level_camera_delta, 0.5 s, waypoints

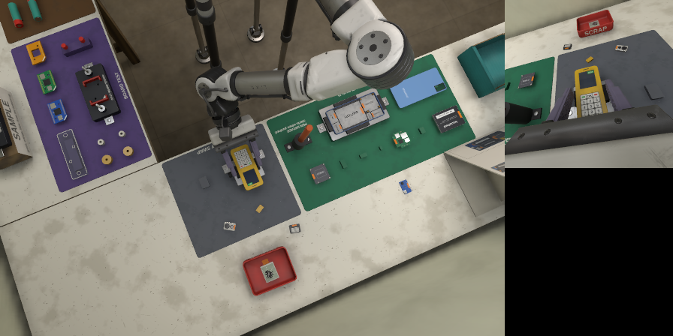R -5 842 123, 32 57 -75, -92 1 -39, 60. Base. Camera 1731, 1 99 14, 100 -1 0

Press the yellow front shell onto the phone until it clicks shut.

R500489501501501500520 B500500500
